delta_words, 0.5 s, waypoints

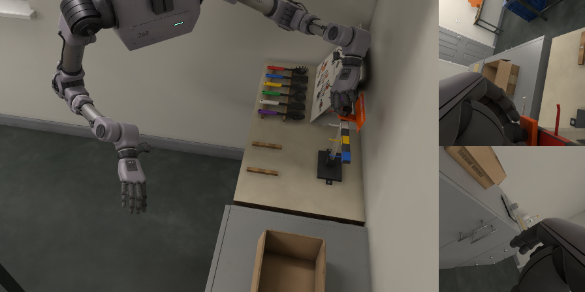R -287 1033 745, -17 85 -49, 52 -35 -78, 96, tips 15 -12 123, 26 105 124, 5 106 125, -16 106 122, -40 102 103. L 412 859 992, 32 90 -31, 72 -2 69, 28, tips 15 -26 124, 22 -68 125, 5 -69 125, -11 -40 61, -27 -38 56. Base. Camera 1148, -1 72 69, 100 1 0

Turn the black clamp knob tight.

R up 1 near 1 tipaway 0 L left 2 up 2 near 6 tipnear 2 ccw 57 close 3t500499500i500501501m500502501r500500505l500500504 B500500500
